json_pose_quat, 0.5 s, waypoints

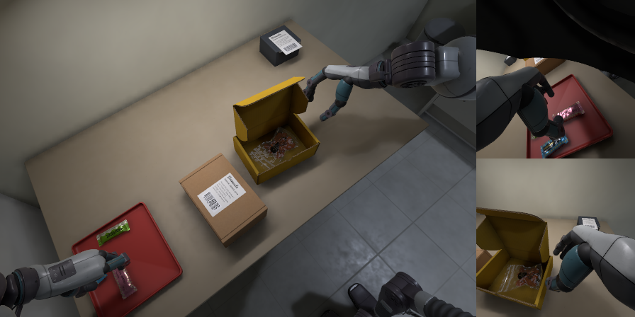R 680 -124 147, 7 50 -86, 98 -19 -3, 61, tips 22 17 153, 30 99 155, 6 99 155. L 653 591 88, -1 -2 -100, 3 100 -2, 34, tips 23 -21 140, 23 -95 142, 8 -54 93. Base. Camera 413 336 776, 38 -24 -89, -61 -79 -4
{"right": {"position": [0.680, -0.124, 0.147], "rotation": [0.178, -0.747, -0.612, -0.191], "gripper": 0.061, "thumb": [0.022, 0.017, 0.153], "index": [0.030, 0.099, 0.155], "middle": [0.006, 0.099, 0.155]}, "left": {"position": [0.653, 0.591, 0.088], "rotation": [0.003, -0.014, -1.000, 0.010], "gripper": 0.034, "thumb": [0.023, -0.021, 0.140], "index": [0.023, -0.095, 0.142], "middle": [0.008, -0.054, 0.093]}, "base": [0.000, 0.000, 0.000]}

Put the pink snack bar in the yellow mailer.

{"right": {"position": [0.680, -0.124, 0.148], "thumb": [0.022, 0.018, 0.153], "index": [0.030, 0.098, 0.155], "middle": [0.006, 0.098, 0.155]}, "left": {"position": [0.653, 0.592, 0.075], "rotation": [0.002, -0.016, -1.000, 0.003], "gripper": 0.035, "thumb": [0.023, -0.020, 0.140], "index": [0.023, -0.097, 0.142]}}
